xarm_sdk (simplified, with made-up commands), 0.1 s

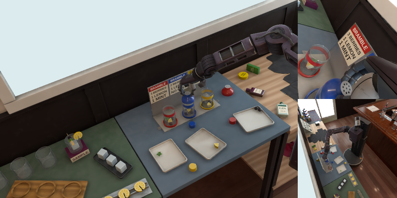R 643 -70 131, 4 -1 -100, 93 36 3, 21, tips 12 22 104, 20 56 105, 5 56 105, -8 36 47, -18 35 43. Base. Camera -58 633 966, 63 -44 -64, -66 -74 -14
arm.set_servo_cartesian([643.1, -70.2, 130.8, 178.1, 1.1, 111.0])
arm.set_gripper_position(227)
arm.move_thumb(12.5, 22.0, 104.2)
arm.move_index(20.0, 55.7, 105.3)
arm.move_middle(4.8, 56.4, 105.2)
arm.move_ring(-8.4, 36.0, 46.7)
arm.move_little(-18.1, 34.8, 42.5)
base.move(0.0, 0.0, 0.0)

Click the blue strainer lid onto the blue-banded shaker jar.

arm.set_servo_cartesian([643.4, -70.4, 125.2, 178.1, 1.1, 111.0])
arm.set_gripper_position(68)
arm.move_thumb(13.2, 31.5, 102.2)
arm.move_index(19.4, 51.0, 104.2)
arm.move_middle(4.7, 51.7, 103.8)
arm.move_ring(-8.5, 36.2, 46.4)
arm.move_little(-17.5, 34.0, 43.1)
base.move(0.1, 0.2, 0.0)
